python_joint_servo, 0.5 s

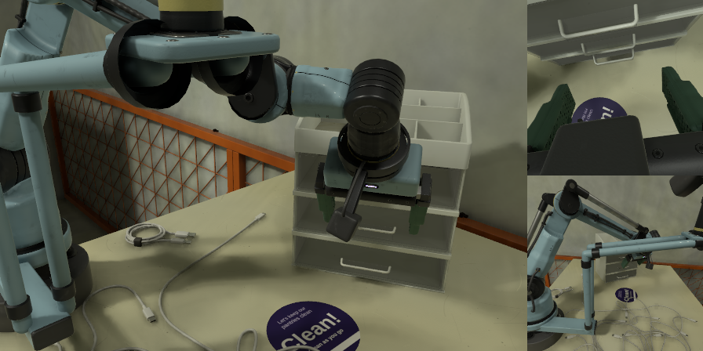R joints 62 30 115 36 91 -92, 321 -336 897, 51 29 -81, 50 -87 0, 94. Camera -121 -620 1151, 63 69 -37, 74 -67 0
arm.servo_j([1.082, 0.522, 2.009, 0.624, 1.588, -1.598])
arm.gripper.move(0.094)

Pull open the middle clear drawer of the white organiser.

arm.servo_j([1.001, 0.580, 2.137, 0.623, 1.539, -1.529])
